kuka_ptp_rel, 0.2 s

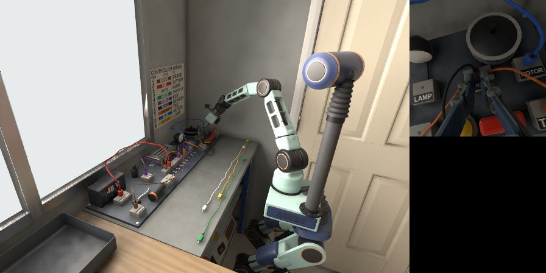R joints 46 34 12 87 25 34 -55, 627 -327 67, 57 1 -82, 1 -100 0, 12. Torso joints 230. Base. Camera 47 1017 678, 35 -85 -40, -92 -39 3

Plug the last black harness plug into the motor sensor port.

PTP_REL {A1 -0.07, A2 0.01, A3 -0.11, A4 -0.12, A5 -0.10, A6 0.14, A7 0.12}
GRIP(26.7)
